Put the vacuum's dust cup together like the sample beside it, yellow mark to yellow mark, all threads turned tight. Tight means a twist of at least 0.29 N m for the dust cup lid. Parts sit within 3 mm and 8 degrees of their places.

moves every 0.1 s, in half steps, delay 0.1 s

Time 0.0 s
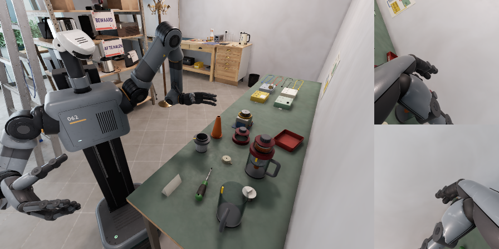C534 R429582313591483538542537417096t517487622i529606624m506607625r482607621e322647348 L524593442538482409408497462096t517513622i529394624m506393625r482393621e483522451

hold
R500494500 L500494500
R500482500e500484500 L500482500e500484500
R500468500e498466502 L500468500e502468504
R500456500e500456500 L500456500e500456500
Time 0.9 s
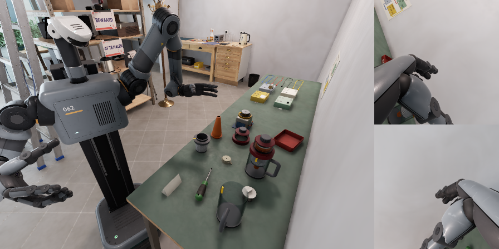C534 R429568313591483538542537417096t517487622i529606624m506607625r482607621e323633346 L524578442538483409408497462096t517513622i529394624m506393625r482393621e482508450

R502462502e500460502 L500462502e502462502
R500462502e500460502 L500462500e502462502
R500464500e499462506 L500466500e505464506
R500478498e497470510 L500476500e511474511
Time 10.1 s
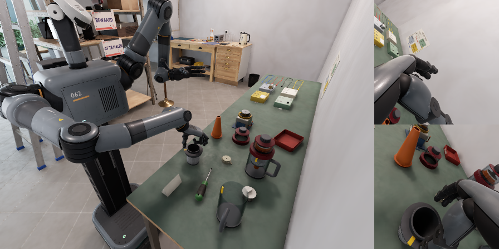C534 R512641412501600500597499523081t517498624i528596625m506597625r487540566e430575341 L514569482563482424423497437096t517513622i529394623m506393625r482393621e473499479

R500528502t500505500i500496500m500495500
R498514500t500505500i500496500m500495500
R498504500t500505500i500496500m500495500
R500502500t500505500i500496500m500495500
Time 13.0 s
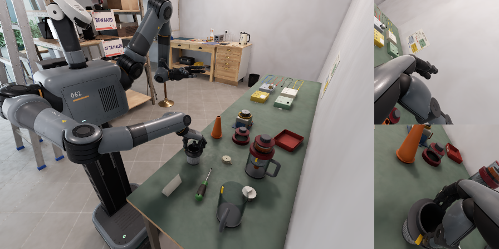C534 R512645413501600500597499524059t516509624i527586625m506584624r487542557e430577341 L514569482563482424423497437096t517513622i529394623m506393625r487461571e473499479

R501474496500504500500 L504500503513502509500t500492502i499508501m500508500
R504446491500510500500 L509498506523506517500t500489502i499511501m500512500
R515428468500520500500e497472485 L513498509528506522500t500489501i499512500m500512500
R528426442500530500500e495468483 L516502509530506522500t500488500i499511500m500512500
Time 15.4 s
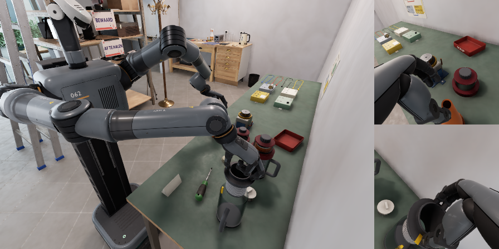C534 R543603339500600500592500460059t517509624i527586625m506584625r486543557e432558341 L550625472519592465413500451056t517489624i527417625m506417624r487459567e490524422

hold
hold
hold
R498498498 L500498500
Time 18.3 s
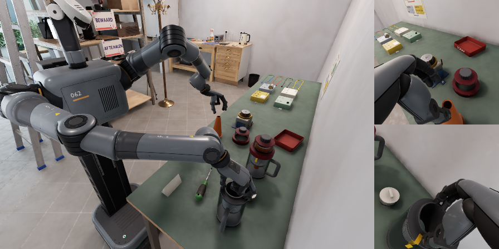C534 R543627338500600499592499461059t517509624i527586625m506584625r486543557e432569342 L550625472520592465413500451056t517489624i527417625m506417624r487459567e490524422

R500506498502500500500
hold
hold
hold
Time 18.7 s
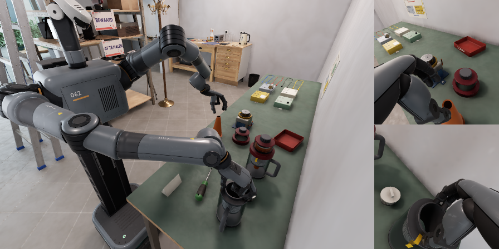C534 R543628338500600500592500461059t517509624i527586625m506584625r486543557e432569343 L550625472520592465413500451056t517489624i527417625m506417624r487459567e490524422

Rt502533494
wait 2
Rt501524497i499488499m500488498 L500524492t500497500i500503500m500503500
R502502498t500507500i500496500m500496500 L499548484502500502500t500495500i500505500m500505500
R502500498t500499500i500501500m500501500 L499562484
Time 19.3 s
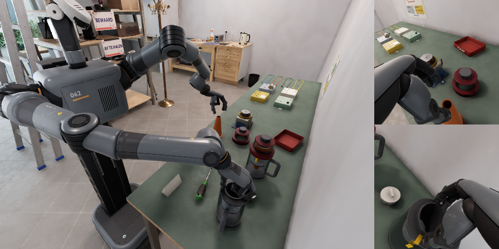C534 R543628338500600500592500461059t517509624i527586625m506584625r486543557e432569343 L550628471519592465413500451054t517488624i527418625m506418624r487459567e491527421

Rt500499500i500502500 L498562487500498502500t500496500i500505500m500505500
R500496500t500499500i500503500m500503500 L499550494t500496500i500505500m500505500e518530504
R500488500t500499500i500503500m500503500 L498534498t500496500i500505500m500505500
R498466500t500494500i501506500m500506500r500499502 L498518502t500496500i500505500m500505500
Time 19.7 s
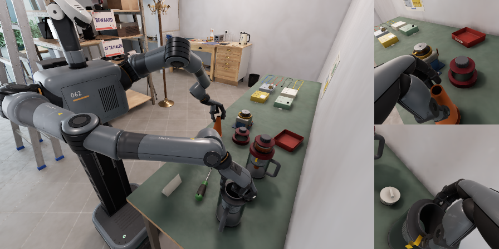C534 R543627338500600500592500461065t517505624i527588625m506586625r486543557e432569343 L550640469518592465413499450042t517483624i526425625m506425624r487459567e495534421

R494446501t500490499i501510500m500510500r500499505 Lt500496500i499505500m500505500
R483438503t500492500i501507500m500508500r500499505 Lt500496500i499505500m500505500
R473442505t500496500i500502500r500499505 Lt500495500i499505500m500505500
R479464502i500499500r500499505 Lt500495500i499506500m500505500
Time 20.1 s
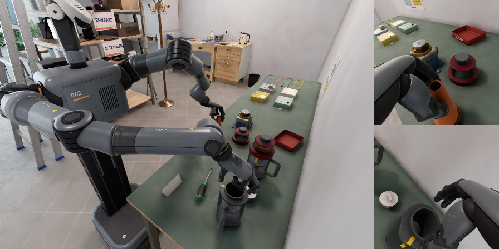C534 R541616338500600500592500461083t517496623i528597625m506595625r487542561e429563336 L549642469518592465413499450032t517479624i526431625m506431624r487459567e495535421

Rt500501500r500499504 L500500500t500500499i500503500m500505500
Rt500501500r500499503 Lt500493498i500503499m500502499r500500499
Lt501481495i499507497m500506497r500500497
Lt503470491i499512496m500510495
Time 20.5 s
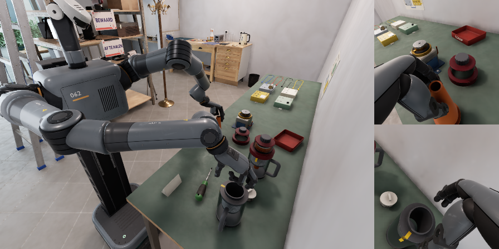C534 R539613339500600500592500461082t517497624i528596625m506596625r487540566e429562335 L550642469519592465413499450029t517479623i525433625m506433625r487459567e495535421

Lt503470491i499514496m500512495r500500497
Lm500513495r500500497
Lr500500497
Lm500514494r500500497
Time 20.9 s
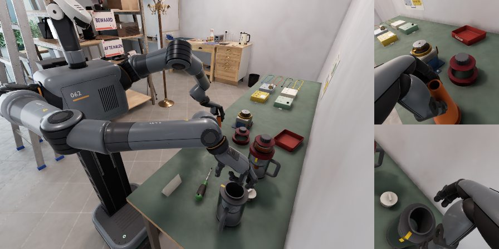C534 R539613339500600500592500461082t517497624i528596625m506596625r487540566e429562335 L549642469519592465413499450027t517476623i525433625m506432625r487459563e495535421

L500502500r500500497
hold
Lr500499497
hold
hold
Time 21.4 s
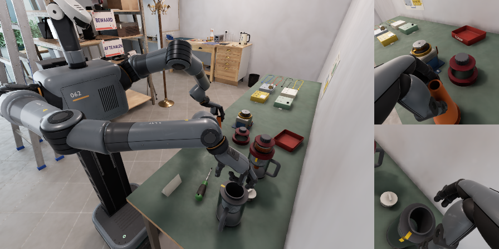C534 R539613339500600500592500461082t517497624i528596625m506596625r487540566e429562335 L549642469519592465413499450027t517476623i525433625m506432625r487459558e495535421

R496498499513504495500t500499500i500501500m500502500e485514481 L500478500498504500500r500499499
R490498500529508489500 L500454498494508499500
R482500498533510486500m500501500 L500442492486514497500
R477500502533510486500 L498440487480522496500
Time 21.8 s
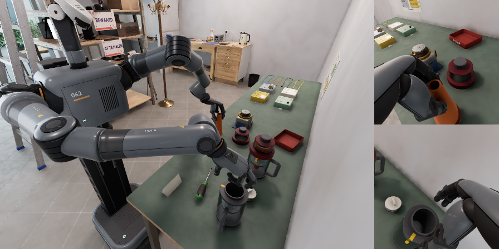C534 R538613339507598516590501457084t517496624i528597625m506597625r487540566e424566329 L550634468517590460410497456027t516476623i525433625m506432625r486458557e494530423

R475498505533510486500 L500442480476526497500e502464539
R472498509534510484500 L502446472474526499500e499464536
R465500511534510484500 L502446462474524499500e495468527
R461500511534510484500 L498448451476524499500
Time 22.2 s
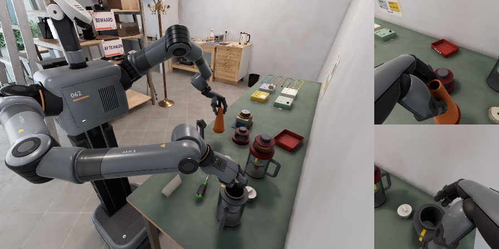C534 R532612342521590539587502450084t517496624i528597625m506597625r487540566e413573319 L550621461509580441404492475027t516476623i525433625m506432625r486458557e494523430

R457500512532508482500 L494448440475524501500
R453500513532508482500 L491450433473524503500
R452500517532510482500e432546474 L489452424473526503500
R451500519532510482500e431546480 L487456420475524505500
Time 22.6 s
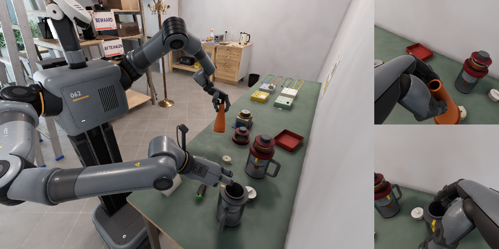C534 R523611345536574557583502444084t517496624i528597625m506597625r487540566e398582312 L547610445495567426401488495027t516476623i525433625m506432625r486458557e490517431

R449500518530510482500e430542484 L484462415474524507500
R447500518530510482500 L481464413476524507500t505473491
R449500520531508480500 L479466410476522509500
R451498519531508480500 L478470408476522509500
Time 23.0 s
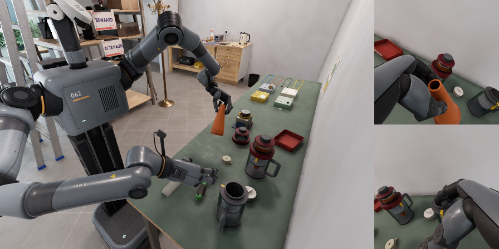C534 R512611350551553568579503439084t517496624i528597625m506597625r487540566e383591309 L543601426478551417403483515027t517476623i525433625m506432624r486458557e486513429

R451500519531510480500 L476474407476522509500e487506471
R455500522531510478500 L473478409477522512500e487526444
R457502520529510477500 L469482410478524516500e486538436
R462502517527510477500 L468486414478524516500e492526460
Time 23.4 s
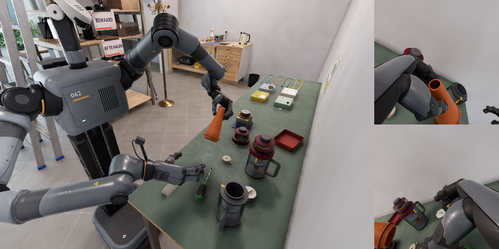C534 R502610354563528572575504434084t517496624i528597625m506597625r487540566e369602312 L536595406459534415409478535027t518475623i525433625m506432624r486458557e483517419

R466500518527510477500 L468490424478522518500e498516481
R469498520527510477500 L472492435478522518500e499526475
R476498520527510475500 L474496446480522518500e501542465
R482500517527510475500 L477498453482522521500e501548464
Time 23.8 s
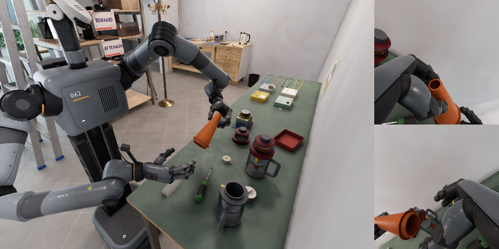C534 R496609358571501570570505429084t517496624i528597625m506597625r487540566e359615323 L529593391441514420420473554027t518475623i525433625m506432624r486458557e482524412

R487502514527510475500 L483502464483520523500e507546475
R493500513526510475500 L489502475484518521500e513544486
R501498516523510476500 L494500491489512512500e509528494
R505498517520510480500
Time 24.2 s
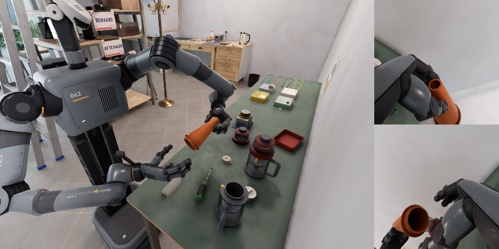C534 R494608361574474562566506425084t517496624i528597625m506597625r487540566e358625334 L526592385431496428432469567027t518475623i525433625m506432624r486458557e484532408

R504500511513506486500 L500500502
Lt502473491i499515495
hold
hold
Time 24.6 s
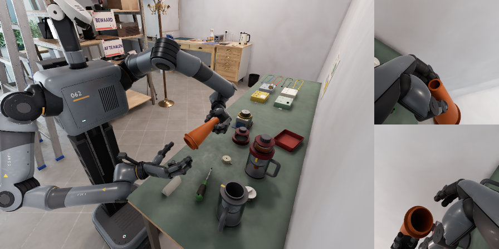C534 R495608362573466559564506424084t517496624i528597625m506597625r487540566e359627337 L526592385431496428432469567027t517475623i525433625m506432624r486458557e484532408

R515488505t500503500i500498500m500497500
R529478510502502500500t500505500i500496500m500495500
R534476515502504500500t500505500m500495500 L502500502500500502500
R533480519t500505500i500496500m500495500
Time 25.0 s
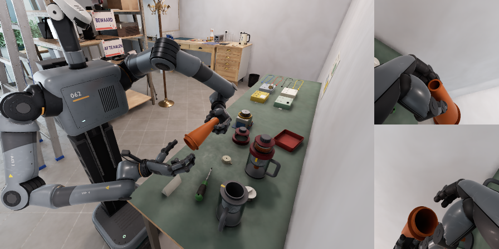C534 R500605364574466558563507423076t517501624i528593625m506593625r487540566e364630342 L526592386431496428432469567027t517475623i525433625m506432625r486458557e484532409

R527486516t500505500i500496500m500495500
R518490512t500505500i500496500m500495500
Rt500505500i500496500m500495500
R502498502t500504500i500496500m500495500 L498498500
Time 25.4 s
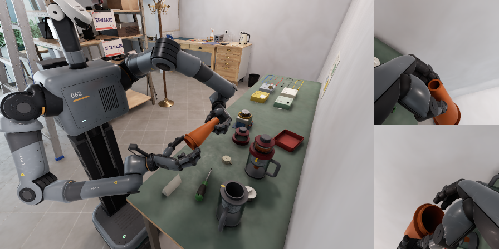C534 R504602366574466557563507423065t517506624i527589625m506587625r487540566e369632346 L526593386431496428432469567027t516475623i525433625m506432625r486458557e484532409

Rt500504500i500496500m500495500
Rt500504500i500496500m500495500
Rt500505500i500496500m500501500
Rt500501500i500496500m500501500 Lt504473492m500515494
Rt500505500i500498500m500497500
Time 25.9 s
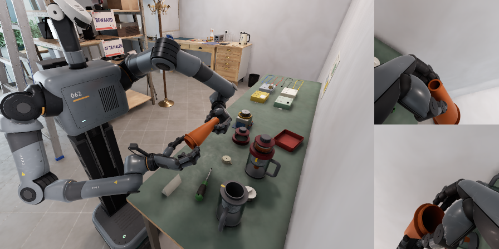C534 R504602366575466557563507423060t517508624i527584625m506585625r487540566e369632346 L526592386431496428432469567027t516476623i525433625m506432624r486458557e484532409

Rt500508500i500498500m500495499r500500499
Rt500509500i500497500m500494499r500500498
Ri500496500r500500497
Rt500509500i500496500m500494500
Rt500510499m500493499r500501498
Rt501512499i500496500m500492499r500501498
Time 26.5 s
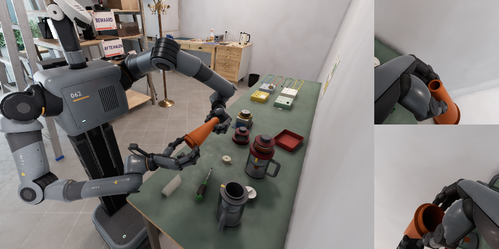C534 R504602366575466557563508423055t517511624i527582625m506583625r487541563e368632346 L526592386431496428432469567027t516476624i525433624m506433624r486458557e484532409

Rt501513499m500491499
Rt501514498i500495499m500490498r500500498
Rt501515498i500494499m500489498
Rt501516498i500493499
Rt501518499m500488498r500501499
Lt505472491i499514496
Rt501520498i499492500m500487498 Lt504479494i499510497m500511495
Lt501493499i500504499m500504499
Rt501522497i499491499m500486497r500500499 L500500500t500501500i500499500m500499500
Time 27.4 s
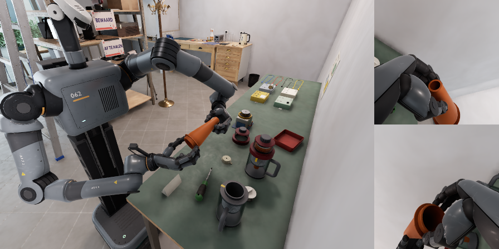C534 R504602366575466557563508423054t517511624i527581625m506583625r487542560e368632346 L526592386431496428432469567028t517477624i525433624m506433624r486458557e484532409

L502498502t500501500i500499500
Rt502524496i499490499m500484496r500500498 L505498505t500501500i500498500m500497500
L512494511t500502500i500498500m500497500
Rt503526496i499489499m500483496 L521490518t500505500i501495500m500494500r500501501
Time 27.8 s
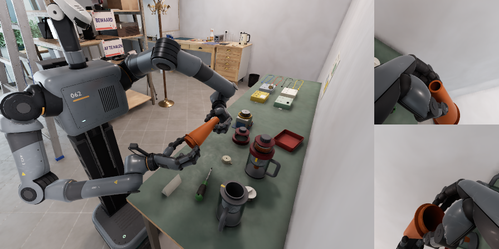C534 R504602367575466557563508423053t516512624i527581625m506583625r487542558e369632347 L527592387431496428432469567032t516479624i526431625m506430624r486458557e485533409

L529486526t500509500i501489500m500490500r500501505
Rt503528495i499488498m500482495r500501499 L537484530t500511500i501487500m500487500r500502506
L537484530i501490500r500502506
Rt503530494i499487498m500481495 L532484525r500501505
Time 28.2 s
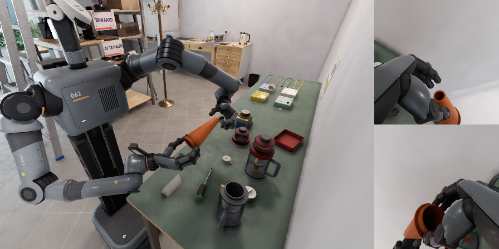C534 R504602367575466557563508423053t516512624i527581625m506583625r486543557e369632346 L535588393431496428433469567055t516489624i527418625m506417624r487460563e489533414

L518490514i500498500
L505496505
Lr500500501
hold
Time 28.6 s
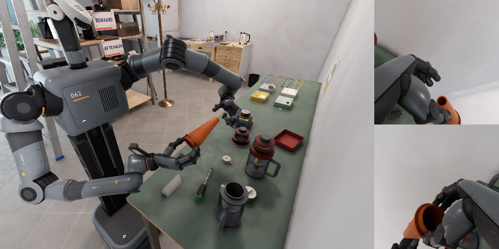C534 R504602367575466557563507423053t516512624i527581625m506583625r486543557e369632346 L537587395431496428432469567059t516491624i527416625m506416624r487460566e491534415

Lr500500501
hold
Li500498500m500501500
Lt501505500i501493501m500511498
Lt500513500i501486501m500532480
Lt501519499i502483500m500537462
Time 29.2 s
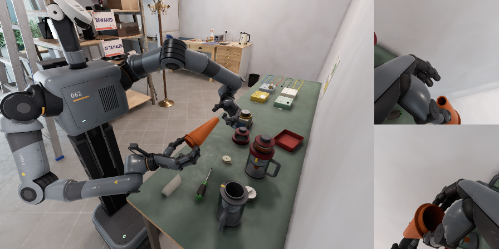C534 R504602367575466557563507423053t516512624i527581625m506583625r486543557e369632346 L537587395431496428432469567060t517493624i527412625m506422623r487460567e491534415

Lt500517498i501486498m500527457
Lm500511470
hold
Lm500501495
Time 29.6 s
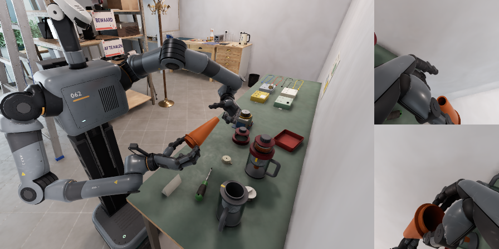C534 R504602367575466557563507423053t516512624i527581625m506583625r486543557e369632346 L537587395431496428432469567070t517512622i529395624m506456578r487460567e491534415

Rt504530494r500500499 Lm500500498
R500496498495496505500 L504498501504504493500t500495501i499505501
R501492494487490514500 L514496503510510480500t500490501i499511501
R505486487480484520500 L522494502516514473500t500490501i499511501
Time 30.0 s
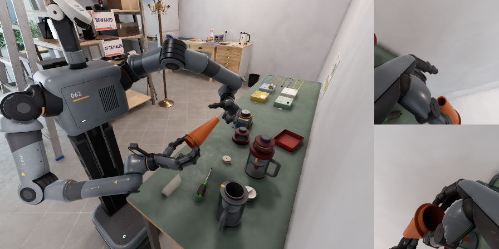C534 R504602366574470560564507424053t517512624i527581625m506583625r486543556e369630343 L538587395429500430433470568067t517510623i529398625m506456575r487460567e491534415

R508482481477482522500 L530494502518516471500t500488501i499512500
R513478478475484522500 L537498499516516469500t500486500i499512500
R515474476475484522500 L541502498515514468500t500487500i499512500e513512509
R519470475473484521500 L545506497515512468500t500489500i499512500
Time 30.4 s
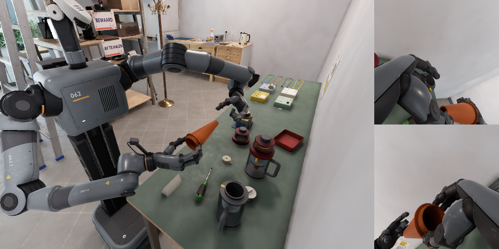C534 R506598362569493572572506431053t517512624i527581625m506583625r486543556e373617325 L545587395424526440435477573043t517494624i527414625m506456575r487460567e493538416

R522466470473486521500e535396419 L546510493515512468500t500488500i499512500
R525464466473486521500e536404440 L546514485515512468500t500490500i499512500
R529462465472486519500e541416459 L545518480515512466500t500492500i500505500
R533460466472486519500e544430476 L541526478515512466500t500501500
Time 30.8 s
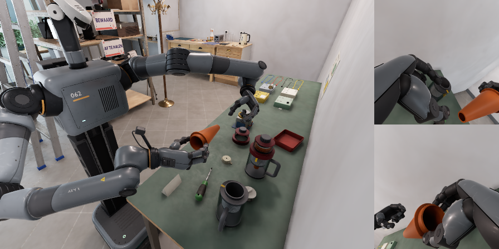C534 R511591356560519578579505438053t517512624i527581625m506583625r486543556e381596311 L556591394428550452438484577023t517481624i526428625m506456575r487460567e496543417

R535462470472488519500 L540530473515510466500t500496499i499509498m500500499r500500499
R536462473470488516500 L539534469513510466500t499500500i500503500m500499500r500499500
R538466471470488516500 L533540466513510466500t500496500i500501500m500500501
R540468473470488516500 L528544463513508464500t501493499i500505499m500500499r500500499
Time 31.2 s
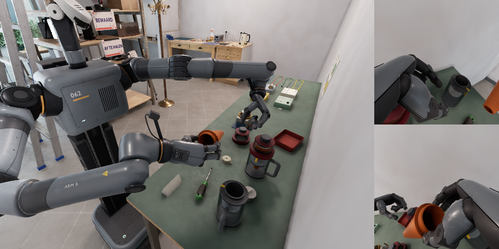C534 R519584349548544576584504446053t517512624i527581625m506583625r486543556e392583309 L565599388440572465442492581018t516479623i525433624m506456574r487460566e497549417

R540472475471488515500 L526546462511508464500t502482496i499516495m500500497r500500497
R539474477469490514500 L522550462511508465500t500499500i500501500m500500499r500501500
R539478479469490514500 L518552461511508464500i501492502m500500501
R538482485469490514500 L514554460509508463500i501488503r500500502
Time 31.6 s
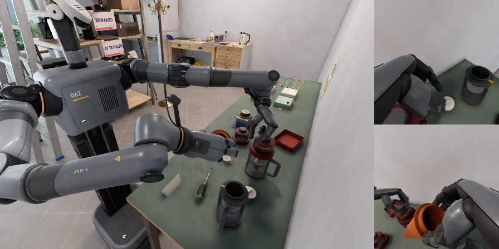C534 R527578343534565567588502453053t517512624i527581625m506583625r486543556e406571313 L571610380460588475446499584006t517470622i525440623m506456573r487460565e494554412

R537488487467492512500 L510554459509506463500e474516466
R535492489467492512500 L506554460509506463500
R533498490467492512500 L501554464509506463500
R530500494465492511500 L499554465509506463500
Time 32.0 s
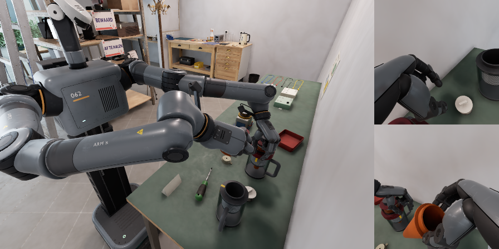C534 R535577340522583552591501459053t517512624i527581625m506583625r486543556e417560322 L574623371485598484452507587016t517476623i526431625m506456574r487460567e487559404

R527506495465492509500 L496554467507504463500
R525510499465492509500 L496552471506504462500e460514467
R520514500465492509500 L495550475505504462500e466502475
R518516504465492509500 L495546476506504462500e470494478
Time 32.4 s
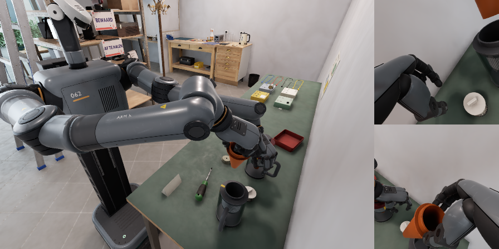C534 R540579338511595530594500465053t517512624i527581625m506583625r486543556e426553332 L574635365513599489458515590017t517476623i526431625m506456575r487460567e479562398

R515518505465494509500 L492542480506504462500e475492483
R511522504468494508500 L493538484504504462500e482490486
R507524504470494506500 L492536490503502466500e486494489
R504520503479496504500 L495526495503500476500e491500494
